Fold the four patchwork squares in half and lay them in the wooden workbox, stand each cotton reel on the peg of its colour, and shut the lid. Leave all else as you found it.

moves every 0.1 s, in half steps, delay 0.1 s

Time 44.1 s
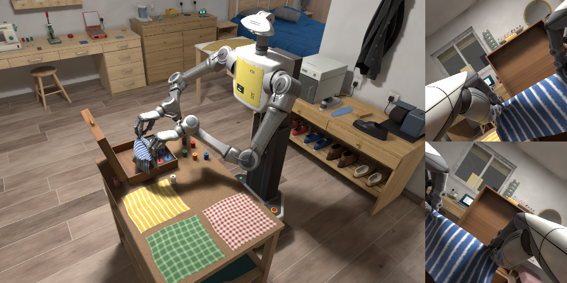C536 R406715558458583463431444454000t518546633i526557637m507556635r489552631e447692677 L430715522451583475569555547000t519448631i525437638m506441633r489446631e549719516

R442506529491500513500t503528486 L443508527491502513500t502477487
R444508530492500512500t503528486 L446508531491502513500t502477487
R447508530492500512500t503528486 L448508531492500512500t502477487
R455506528491500511500t503528486e514514512 L455506528495500511500t502476487
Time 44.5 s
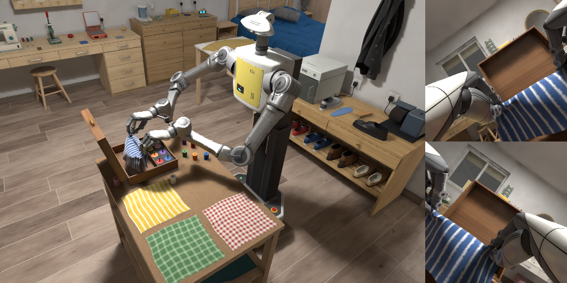C536 R394717564451577459437436457000t518546633i526557637m507556635r489552631e450693683 L417717528443577470564564543000t519448631i525437637m506441633r489446631e541716519

R464504522492500509500t503528486e512512508 L464506522495500511500t502476488
R473504516496502507500t503528486 L474504514t502476487
R483502511497502505500t503528486 L484502509497502505500t502476487
Rt503528486 L495498504t502476487i495527488r500501500
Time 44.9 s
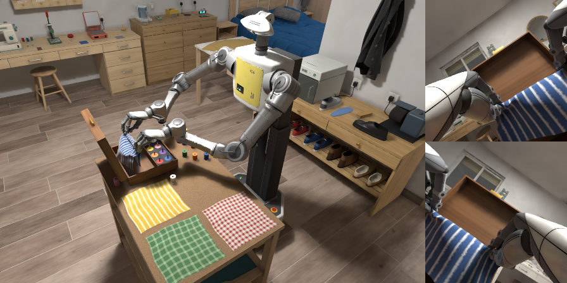C536 R384718569446571455441430461000t518546633i526557636m507556635r489552631e452695685 L408719533439572467559570540000t519448632i525437638m506441633r489446631e534714525

Rt503528486 Lt502476487
Rt503528486 Lt502476487
R503496499t503528486 Lt502476487i493526489
Rt503528486 Lt502476487
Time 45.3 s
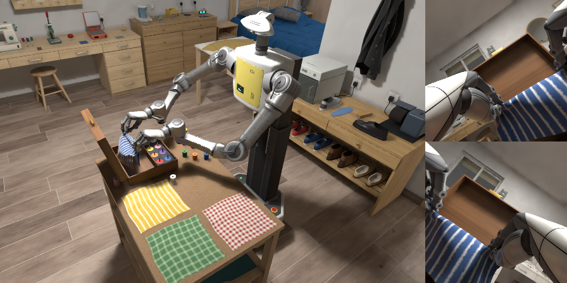C536 R384718570445570455441429461000t518546633i526557636m507556635r489552631e453696685 L407718534438571467559571539000t519448632i528438637m506441633r489447631e534714525

Rt503528486 Lt502476487
R504496498t503528486 L505498496t502476487m500506497
R505496496t503528486 Lt502476487
Rt503528486 Lt502476487
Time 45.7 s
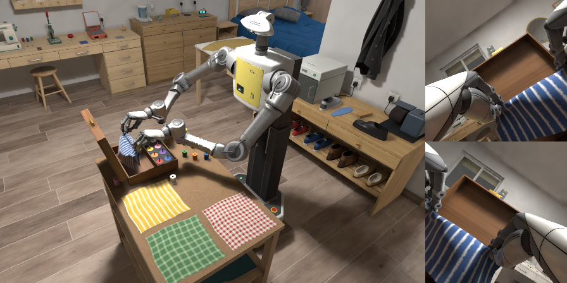C536 R384718569445570455441429461000t518546633i526557636m507556635r489552631e453696685 L407719533438571467559571539000t519448632i528439637m506441634r489447631e534714525

Rt503528486 Lt502476487
Rt503528486 Lt502476487
Rt503528486 L503498499t502476487
Rt503528486 Lt502476487
Rt503528486 Lt502476487
Rt503528486 Lt502476487
R501498498t503528486 L501498498t502476487
R496498495t503528486 L498500496t502476487
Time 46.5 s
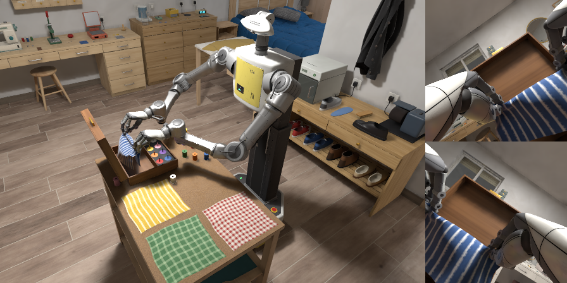C536 R384718569445570455441429461000t518546633i526557636m507556635r489552631e453696685 L407719533438571467559571539000t519448632i528439637m506441634r489447631e534714525

R491500492t503528486 L493500493t502476487
R487502491t503528486 L488502489t502476487
R483506489t503528486 L483504486t502476487
R481508485t503528486 L481508485t502476487
